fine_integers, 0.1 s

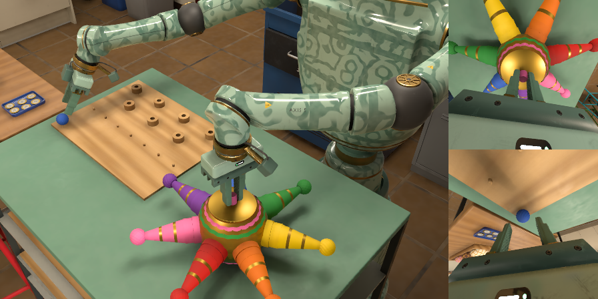R 569 -614 927, 47 -23 -85, 44 90 0, 50. L 572 23 1012, 0 0 -100, 97 -24 0, 16. Base. Camera 1050 468 1700, -54 -53 -65, -69 72 -2
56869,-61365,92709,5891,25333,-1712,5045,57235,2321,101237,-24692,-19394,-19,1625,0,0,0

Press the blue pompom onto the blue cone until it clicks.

56910,-61344,92708,5817,25330,-1777,5045,57256,2274,100892,-24721,-19387,3,0,6,0,3
